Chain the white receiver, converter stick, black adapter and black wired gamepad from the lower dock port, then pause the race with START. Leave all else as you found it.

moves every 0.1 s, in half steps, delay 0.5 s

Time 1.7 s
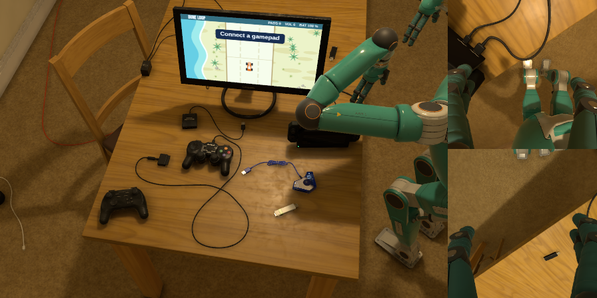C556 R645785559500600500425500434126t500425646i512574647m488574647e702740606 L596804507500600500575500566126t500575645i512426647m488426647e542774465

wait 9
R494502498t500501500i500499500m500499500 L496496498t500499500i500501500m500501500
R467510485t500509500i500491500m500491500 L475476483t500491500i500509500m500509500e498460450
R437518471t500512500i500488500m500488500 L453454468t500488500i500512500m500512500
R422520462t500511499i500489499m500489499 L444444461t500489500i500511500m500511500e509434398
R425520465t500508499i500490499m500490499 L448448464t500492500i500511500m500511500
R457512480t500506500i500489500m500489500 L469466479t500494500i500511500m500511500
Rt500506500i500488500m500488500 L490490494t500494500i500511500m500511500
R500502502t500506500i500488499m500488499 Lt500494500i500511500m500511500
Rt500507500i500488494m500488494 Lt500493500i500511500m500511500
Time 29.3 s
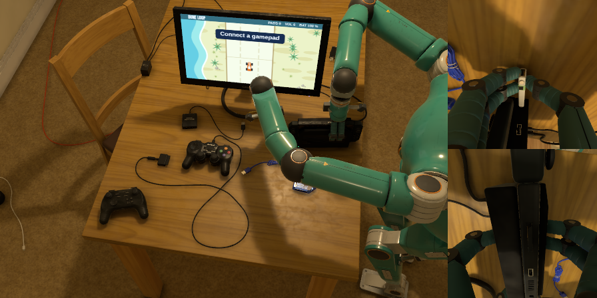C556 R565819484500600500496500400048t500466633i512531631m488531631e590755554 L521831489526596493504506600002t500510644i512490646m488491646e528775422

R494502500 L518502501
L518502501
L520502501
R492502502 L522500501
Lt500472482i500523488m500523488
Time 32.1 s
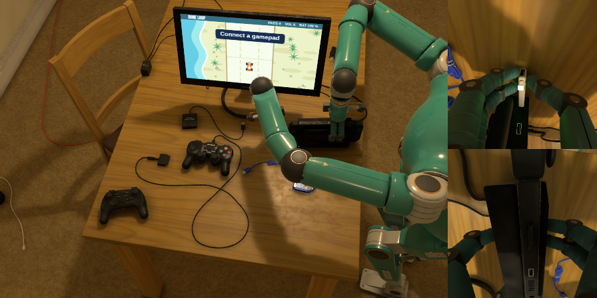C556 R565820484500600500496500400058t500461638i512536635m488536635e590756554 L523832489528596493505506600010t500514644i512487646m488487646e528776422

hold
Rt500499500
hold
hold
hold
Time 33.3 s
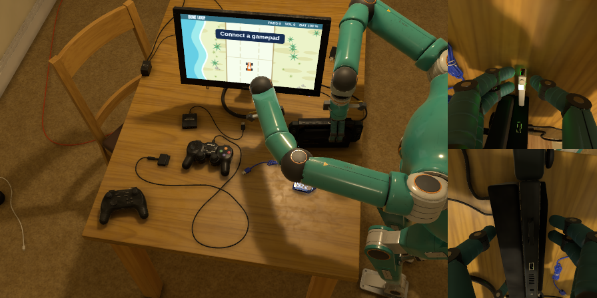C556 R565816484500600500496500400069t500456644i512543645m488543646e590755554 L522831489528596493505506600020t500519645i512482647m488482646e528775422

R538488590500468500500t500506494i500497497m500497497 L492470458510496502500i500499500m500499500
R534496592500468500500t500503498i500495499m500495499 L490476446512496503500
R530504593502470498500t500503500 L492476446514496503500
R526510593502470498500t500495505i500498500m500498500 L494476446514494503500
R524514593500470500500t500503500i500499500m500499500 L492476444514494503500
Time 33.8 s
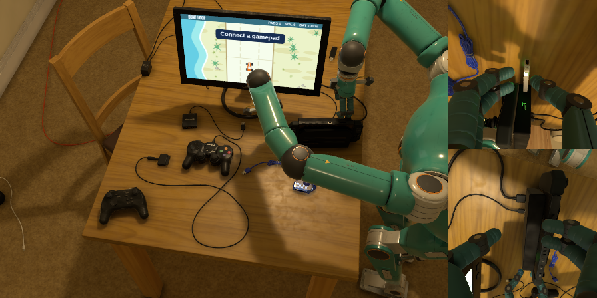C556 R571801495500600500510500401047t500466633i512531632m488531632e600748561 L520821487527596495504504600021t500520645i512481647m488481646e528769421

R522520595500470500500 L492474444514496503500
R518524593502470500500 L492476446512496503500
R514526593502470500500t500501499 L492476446512494503500
R512528593500470500500 L492476446512494503500
R510532593500470500500 L492478444512496503500
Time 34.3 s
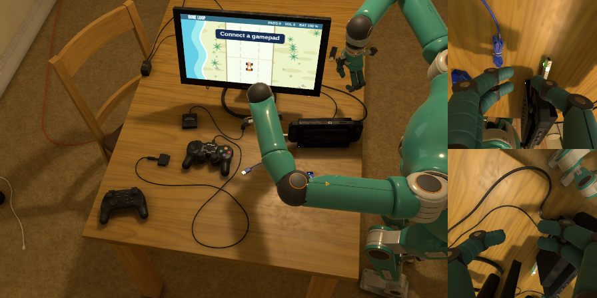C556 R579802521500600499539499408039t500470632i512525630m488526630e625752576 L518814472524597508499492600023t500521645i512481647m488481646e524766400

R508534592502470500500 L492476446514496503500
R506536590502470500500 L492478444514494503500
R504536590502468500500 L494476444514494503500
R502536592502468502500 L494476444512496503500
R500538592500468502500 L492476446512496503500
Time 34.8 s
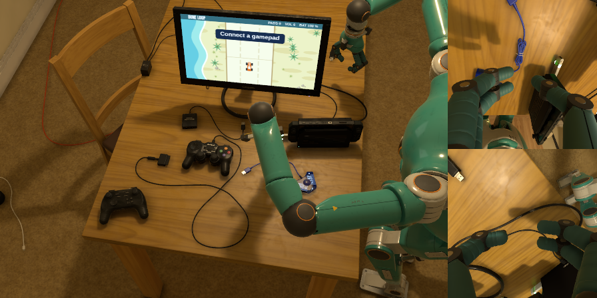C556 R584809547500600499563499422034t500474629i512525630m488525630e649755581 L516807457520596521495480598023t500521645i512481647m488481646e526764378

R496538590500466500500 L492478446514496503500
R494536588502464500500 L494478446514494503500
R493528572502470500500 L494482456510496500500
R496520550502480500500 L495486470506498500500
R497512526502490502500 L497494484504498500500
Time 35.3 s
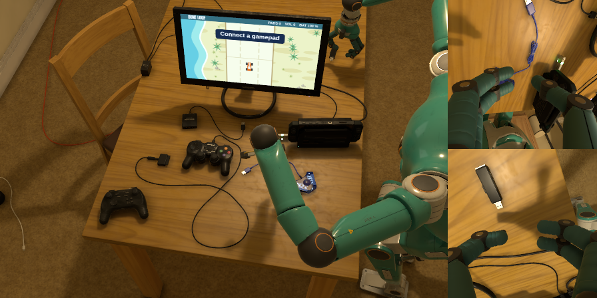C556 R585819573500600499583500444034t500474629i512525630m488525630e659755581 L515800442515593534491467594023t500521645i512481647m488481646e533762358

R500504508502496502500
hold
hold
R498516500
R496532502
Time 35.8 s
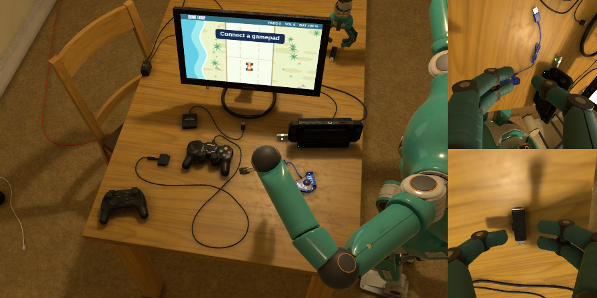C556 R584827592501600500594499467034t500474629i512525630m488525630e657758581 L513795431512589543488458590023t500521645i512481647m488481646e543759344

R496542502
R496546502
R498538500
R500524500
R500514500
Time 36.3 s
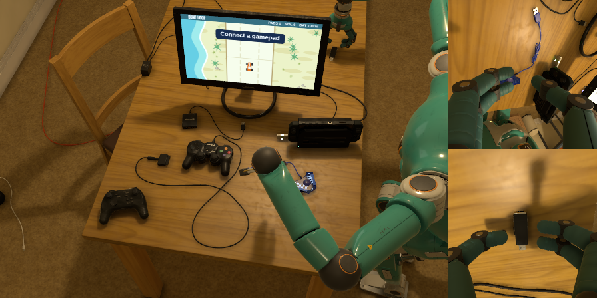C556 R583830592500600500595500467034t500474629i512525630m488525630e657759582 L513795431512589544488458590023t500521645i512481647m488481646e543759343

R500510500
Ri500500501 L500500502
R500510500m500500501
hold
Rm500500502
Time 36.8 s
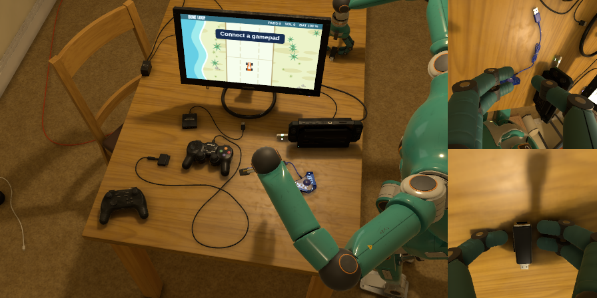C556 R583839592500600500595500467034t500474629i512525630m488525630e655761582 L513795431512589544488458590023t500521645i512481647m488481646e543759343

Rt500501501i500500502
R500506500
R500502500t500504501i500497502m500497502
R500502500t500505500i500495500m500495500
R498502500i500495500m500495500
Rt500503500i500495500m500495500
Rt500502500i500495500m500495500
Rt500502500i500495500m500495500
Rt500503500i500495500m500495500
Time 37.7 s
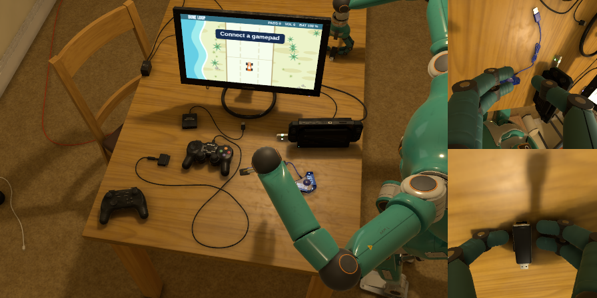C556 R583838592500600500595500467031t500476630i512524631m488524631e655762582 L513795431512589544488458590023t500521645i512481647m488481646e543759344

Rt500498500i500498500m500501500
Rt500501499m500499499
Rt500503498i500499499m500498499
hold
Rt500504499i500498499m500497499
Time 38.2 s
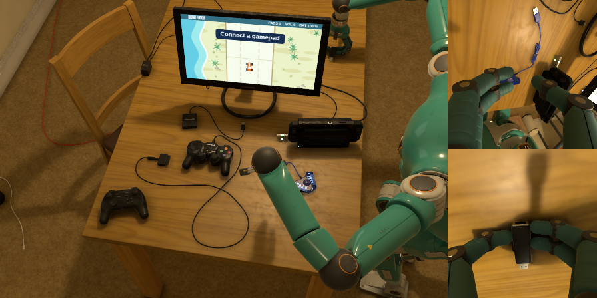C556 R583838592500600500595500467020t500480630i512517630m488517630e655762582 L513795431512589544488458590023t500521645i512481647m488481646e543759344

Ri500497499
hold
hold
R500496500
R500490500
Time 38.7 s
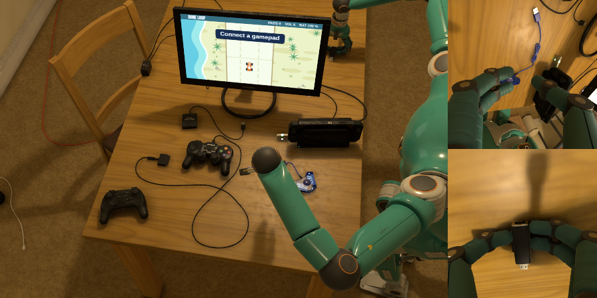C556 R583839592500600500595500467019t500480629i512516630m488516630e655762582 L513795431512589544488458590023t500521645i512481647m488481646e543759344

R500486500
R500484500
R500478500
R500474500
R500484500
R500494500
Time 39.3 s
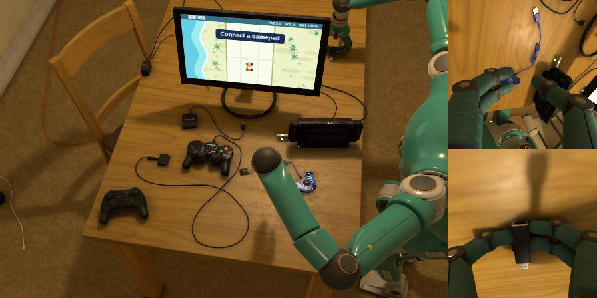C556 R583838592500600500595500467018t500480629i512516630m488516630e655761582 L513795431512589544488458590023t500521645i512481647m488481646e543759344

hold
R500500500
R500498496 L500498500500502500500
R507486478500496498500 L502494506504506504500
R514472457502490498500 L503488512510512506500
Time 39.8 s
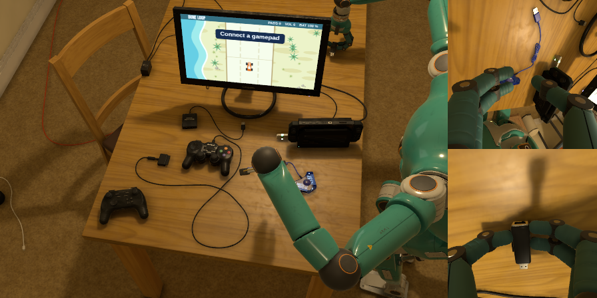C556 R583832592500600500595500467018t500480629i512516630m488516630e656760582 L513795431512589544488458590023t500521645i512481647m488481646e543759344

R521458437504486498500 L505484516514520511500
R523448423504484496500 L505480520515524513500
R524444417504484496500 L507478522515524513500
R520446415504482496500 L507480524517524513500
R516446413504482496500 L507480524517526513500
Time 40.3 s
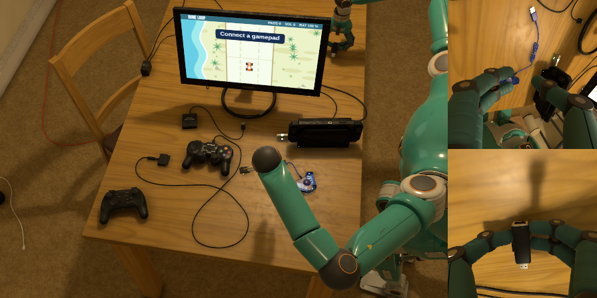C556 R583831590500600500595500469018t500480629i512516630m488516630e656759582 L513795432512589544491457590023t500521645i512481647m488481646e543759344

R510446412502482498500 L507478524518526511500
R504448412502480500500 L505478524518524511500
R500448412502480502500 L507478524517524513500
R494448412504480504500e446496504 L507478522515526513500
R490450411504480504500e432492501 L505478522515526513500
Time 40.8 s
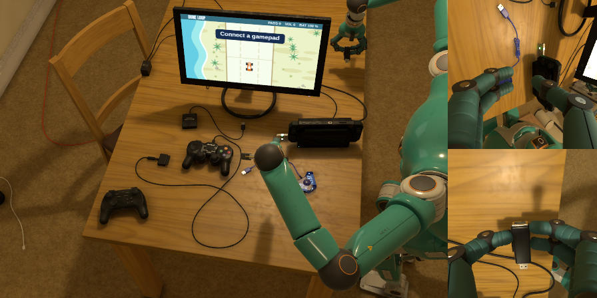C556 R590816567502600506599499485018t500480629i512516630m488516630e661755580 L515789438513583555518444581023t500521645i512481647m488481646e543760344

R484452411504478506500 L505480524517524513500
R478452413504478510500 L505480524517524513500
R472454415503476512500 L507478524517526513500
R466456414503476514500 L507478524517526513500e489502516
R458458418505476518500 L505480524517524513500e489504516
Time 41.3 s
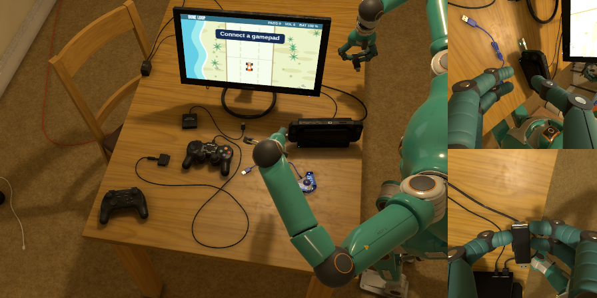C556 R590801543498599510600502504018t500480629i512516630m488516630e652754581 L517782445518575563543436564023t500521645i512481647m488481646e541762346

R452460420505476520500 L507478524517524513500
R445464423505474522500e428464453 L507480522516524511500
R439466427507474526500e444454449 L505478524518526511500
R435468431509474528500e446466452 L505478524517526513500
R429472437511474531500e446480454 L507480524515524513500
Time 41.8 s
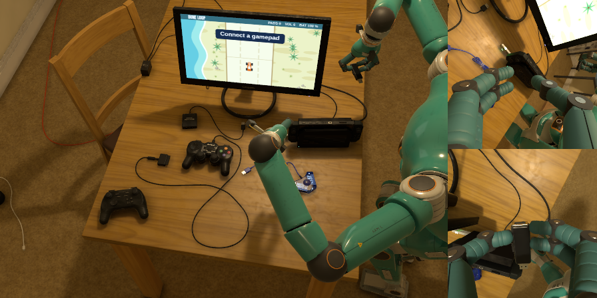C556 R583789521486598513597511524018t500480629i512516630m488516630e627750577 L519777451524568569562434543023t500521645i512481647m488481646e538764350

R422476444511474533500 L507480526515522513500
R418480448510474534500 L509484528516522511500
R414484454510474534500 L511494527512516507500
R410486462512474535500 L511504525506510504500
R405490470514474535500 L511510521
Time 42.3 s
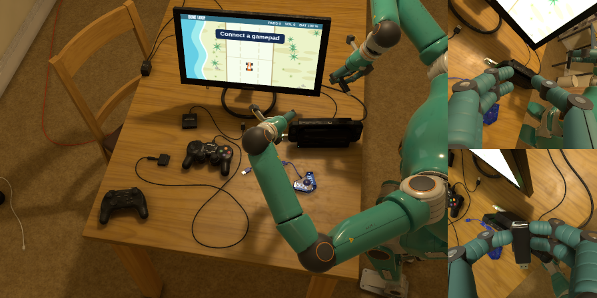C556 R565778498459590513582530550018t500480629i512516630m488516630e607741563 L521770458535559573578439513023t500521645i512481647m488481646e533767357

R407494474514476535500 L511512519502500502500
R423496481511480529500 L507510514
R445498488507486520500 L504508510
R470498497503492512500 L504504506
hold
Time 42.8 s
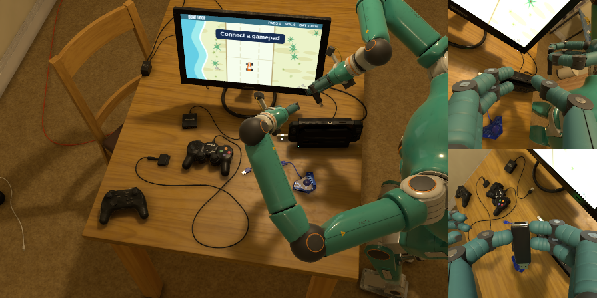C556 R541773485430571509555544571018t500480629i512516630m488516630e595741553 L523768465541555573583444495023t500521645i512481647m488481646e529770364

hold
hold
R500502500
hold
hold
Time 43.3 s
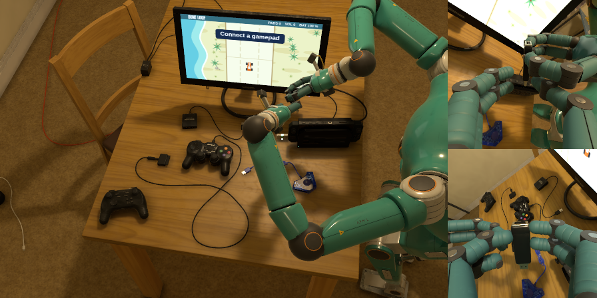C556 R525771481417556504536547581018t500480629i512516630m488516630e591746551 L525770468541555573583445495023t500521645i512481647m488481646e529771365

R500502500
hold
hold
hold
L508506508
L515512519500498500500
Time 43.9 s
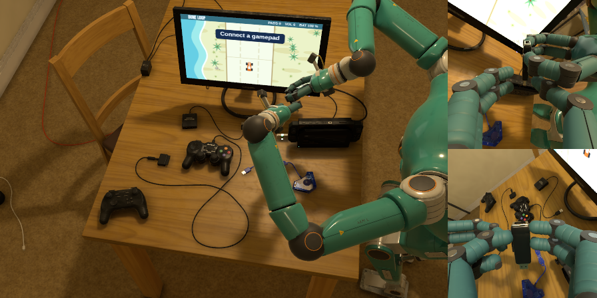C556 R525772481417556504536547581018t500480629i512516630m488516630e591746551 L525770468541555573583445495023t500521645i512481647m488481646e529771365

L517514523500498502500
L515512523500498502500
L511508519
L505504516
hold
L502500502
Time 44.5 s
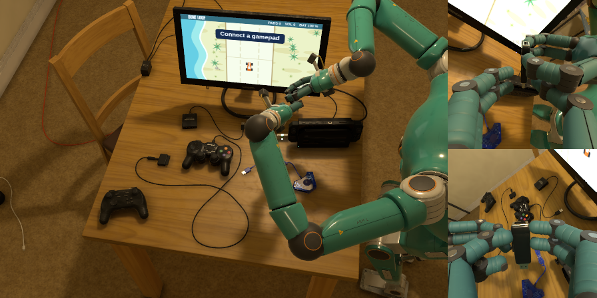C556 R525772481417556504536547581018t500480629i512516630m488516630e591747551 L527771470540555573583445495023t500521645i512481647m488481646e529772366

Lt500496500i500504500m500504500
Lt500495500i500505500m500505500
Lt500495500i500505500
Lt500495500i500505500m500505500
Lt500495500i500505500m500505500
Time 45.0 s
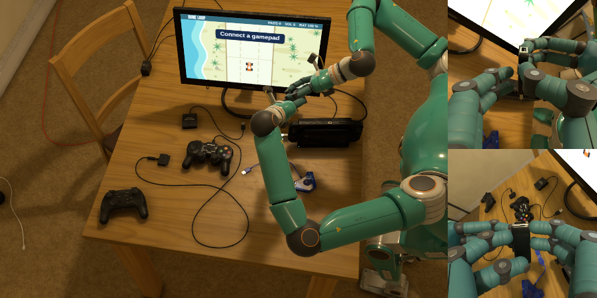C556 R525772481417556504536547581018t500481629i512516630m488516630e591747552 L529773475539555574584446496023t500521645i512481647m488481646e528772368

Lt500495500i500505500m500505500
Lt500495500i500500499m500505500
Lt500493497i500506498m500505498
Lt500482490i500515493m500514493
Lt500472483i500524488m500522488
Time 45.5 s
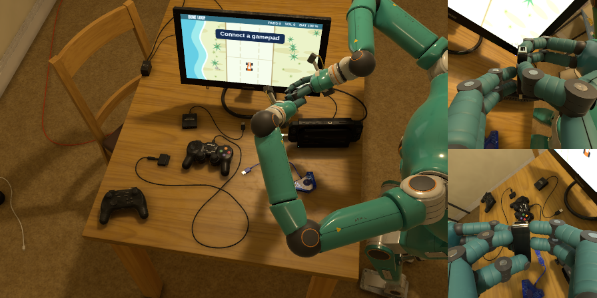C556 R525772481417556504536547581018t500481629i512516630m488516630e591747552 L529773475539555574584446496013t500515646i512486647m488486647e528772368

L500500502500500500500t500471481i500525487m500524487
Lt500471482
hold
hold
Rt500501499i500498499m500499499
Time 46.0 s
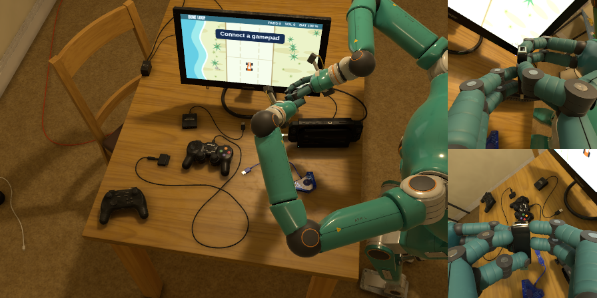C556 R525772481417556504536547581018t500481629i512516630m488516630e591747551 L529773475539555574584446496007t500512646i512488647m488489647e528772368

Rt500501500i500499500m500499500
Rt500498500i500502500m500502500
Rt500497500i500503500m500503500
Rt500496500i500504500m500504500 Lt500476486i500521490m500520490
Rt500494500i500506500m500506500 Lt500477487
Lt500474485i500523489m500522489
Rt500495500i500504500 Lt500472482i500525487m500524487
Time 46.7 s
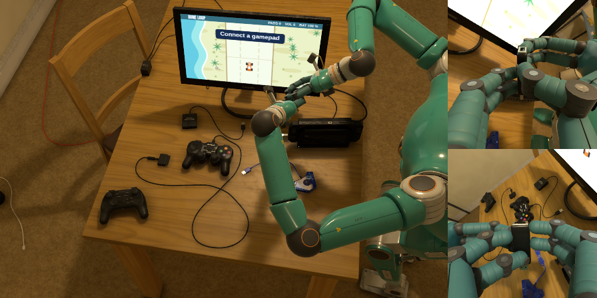C556 R525772481417556504536547581019t500480630i512516631m488516630e591747552 L529773475539555574584446496004t500510645i512489646m488489646e528772368

hold
hold
R506494500t500499500 Lt500472483
R516484501
R522476503t500501500 L500500500
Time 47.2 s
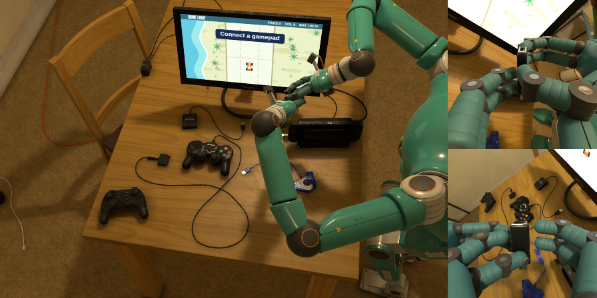C556 R525772481417556504536547580031t500474630i512522631m488523630e591747552 L529773475539555574584446496005t500511645i512489646m488489646e528772368

R522476505 Lt500477487i500521490m500520490
R516480503t500503500 Lt500480490i500518492m500518492
R508492502
hold
hold
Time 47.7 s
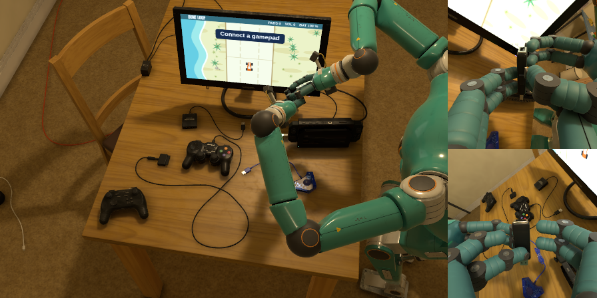C556 R527770482417556504535547581035t500472630i512524631m488523630e592746552 L529773475539555574584446496004t500510644i512489646m488489646e528772368

hold
R518488499500502500500 L492512504490490500500
R538480498494506498500t500495500i500504500m500505500 L484524509480478499500
R544496498476520489500t500490504i500513507m500513507 L479532513472468499500
R540520500457534480500t500486511i500519516m500519516e498498496 L473540517466462496500
R532532501449544478500t500483515i500515513m500515513 L469544519464460496500
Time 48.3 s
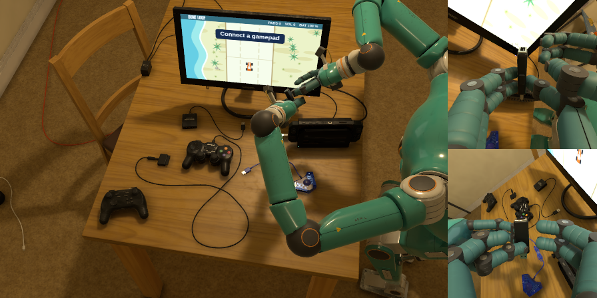C556 R530766482417556504536547581032t500475629i512524631m488523630e593743553 L529773475539555574584446496005t500511645i512489646m488489646e528772368

R526538503449548476500 L471544519464460496500
R526540501451550476500i500505503m500505503 L471544519462460496500
R526538503453552478500i500503501 L471544519462458498500
R526538503455554478500t500500499 L471544519462458498500t500478488i500519491m500519490e495472562
R526540501459556476500t500499499 L471544519464460498500e497474570
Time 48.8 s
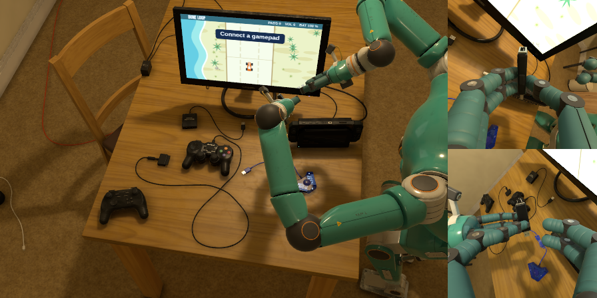C556 R539766482422563505550557565054t500466635i512536639m488536639e594741552 L524780477525569568580446525005t500511645i512489646m488489646e527767371

R524540501461558476500 L469544519464460498500t500480489i500518492m500518491
R524540501465560476500 L469544519464460496500
R524538503467562477500 L471542521464460496500
R526540503469564477500 L471546521462460496500
R526540501473564475500e498514504 L471550521462460498500t500477487i500520491m500520490
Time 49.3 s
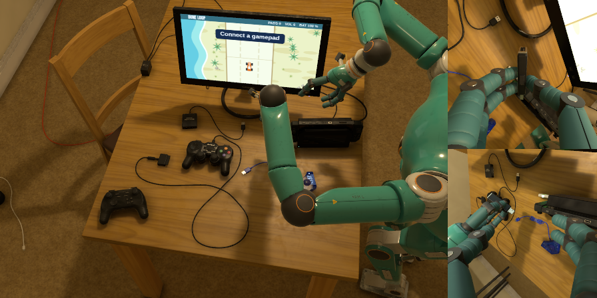C556 R547777483441580505581559504076t500453646i512547647m488547647e591746552 L515793482506589546559460570005t500511645i512489646m488489646e525760385

R526540501477564475500 L475554519466464498500t500474485i500522490m500522489
R524538503481566475500 L487560511478474499500t500471483i500524488m500524487
R524540503483568475500 L500562504488486501500t500476487i500520491m500520490
R526540501487568475500 L508564500t500480489i500517492m500518491
R524538501489566475500 L512560501
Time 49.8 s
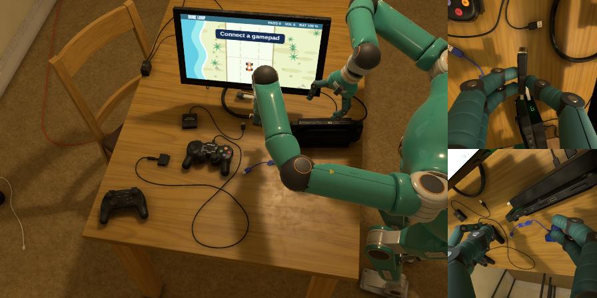C556 R554789483463593504574532441077t500452645i512547646m488547647e589752552 L506806487499599513526488596005t500511645i512489646m488489646e526758409

R518532501493554480500 L510548500
R514524501497538486500 L508532500
R508512500498520492500 L506518500
R502502500498506498500
hold
